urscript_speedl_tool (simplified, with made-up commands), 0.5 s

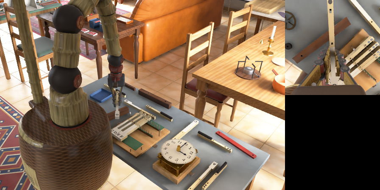R -128 965 1405, 0 100 0, 100 0 5, 11. Base. Camera 1095, 1 54 84, 100 -2 0

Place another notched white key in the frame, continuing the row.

speedl(in_tool([-0.137, 0.118, 0.025, 0.00, -0.01, 1.08]), a=5)
rq_move(255)
set_base([0.000, 0.000, 0.000])
